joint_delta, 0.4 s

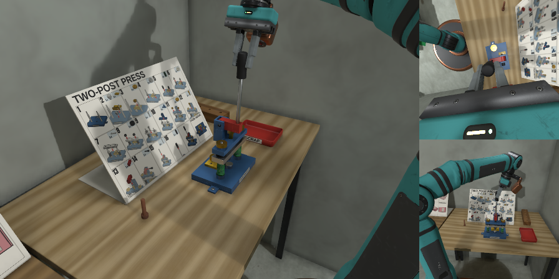R joints 57 -12 97 16 108 52, 337 -315 333, 9 33 -94, 96 -27 0, 23. Camera 245 383 530, 20 -84 -51, -97 -24 1

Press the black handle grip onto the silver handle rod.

R500497527498477494478
